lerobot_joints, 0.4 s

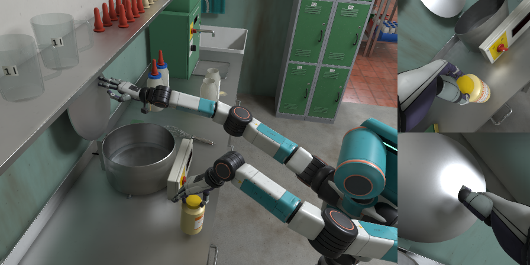R joints -35 113 49 37 -120 25 -143, 569 -861 294, 47 -57 -67, 42 -52 74, 39, tips 52 87 65, 25 133 101, 3 150 97, -16 135 101, -36 117 86. L joints 123 -17 -85 53 99 -70 18, 522 -304 174, -4 4 -100, -57 82 6, 44, tips 8 -33 124, 21 -92 122, 3 -92 123, -14 -123 110, -33 -111 92. Torso joints 250. Camera 975 303 993, -48 -66 -58, -82 57 3
{"right_j1.pos": -34.5, "right_j2.pos": 112.8, "right_j3.pos": 49.3, "right_j4.pos": 36.6, "right_j5.pos": -120.4, "right_j6.pos": 24.8, "right_j7.pos": -143.1, "right_grip.pos": 42, "right_thumb_x.pos": 52.5, "right_thumb_y.pos": 87.0, "right_thumb_z.pos": 65.0, "right_index_x.pos": 24.9, "right_index_y.pos": 132.7, "right_index_z.pos": 100.9, "right_middle_x.pos": 2.6, "right_middle_y.pos": 149.8, "right_middle_z.pos": 96.8, "right_ring_x.pos": -16.4, "right_ring_y.pos": 134.5, "right_ring_z.pos": 100.9, "right_little_x.pos": -36.1, "right_little_y.pos": 116.8, "right_little_z.pos": 85.7, "left_j1.pos": 123.5, "left_j2.pos": -17.0, "left_j3.pos": -84.9, "left_j4.pos": 52.6, "left_j5.pos": 99.4, "left_j6.pos": -69.6, "left_j7.pos": 18.5, "left_grip.pos": 47, "left_thumb_x.pos": 8.0, "left_thumb_y.pos": -32.5, "left_thumb_z.pos": 123.9, "left_index_x.pos": 21.5, "left_index_y.pos": -91.7, "left_index_z.pos": 122.0, "left_middle_x.pos": 3.1, "left_middle_y.pos": -91.6, "left_middle_z.pos": 123.3, "left_ring_x.pos": -14.4, "left_ring_y.pos": -123.2, "left_ring_z.pos": 110.2, "left_little_x.pos": -32.8, "left_little_y.pos": -110.8, "left_little_z.pos": 91.9, "t1.pos": 250.2}

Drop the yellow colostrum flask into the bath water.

{"right_j1.pos": -35.5, "right_j2.pos": 113.6, "right_j3.pos": 49.7, "right_j4.pos": 34.9, "right_j5.pos": -115.2, "right_j6.pos": 26.2, "right_j7.pos": -147.6, "right_grip.pos": 40, "right_thumb_x.pos": 51.6, "right_thumb_y.pos": 87.0, "right_thumb_z.pos": 64.5, "right_index_x.pos": 24.9, "right_index_y.pos": 132.4, "right_index_z.pos": 100.4, "right_middle_x.pos": 12.2, "right_middle_y.pos": 147.2, "right_middle_z.pos": 99.2, "right_ring_x.pos": -16.5, "right_ring_y.pos": 134.9, "right_ring_z.pos": 101.0, "right_little_x.pos": -36.2, "right_little_y.pos": 116.7, "right_little_z.pos": 86.1, "left_j1.pos": 123.6, "left_j2.pos": -17.2, "left_j3.pos": -84.8, "left_j4.pos": 52.2, "left_j5.pos": 99.4, "left_j6.pos": -69.7, "left_j7.pos": 18.4, "left_grip.pos": 32, "left_thumb_x.pos": 13.7, "left_thumb_y.pos": -67.5, "left_thumb_z.pos": 109.4, "left_index_x.pos": 20.6, "left_index_y.pos": -74.1, "left_index_z.pos": 123.2, "left_middle_x.pos": 3.9, "left_middle_y.pos": -74.1, "left_middle_z.pos": 121.5, "left_ring_x.pos": -14.3, "left_ring_y.pos": -122.5, "left_ring_z.pos": 109.9, "left_little_x.pos": -32.3, "left_little_y.pos": -110.2, "left_little_z.pos": 92.2, "t1.pos": 250.3}
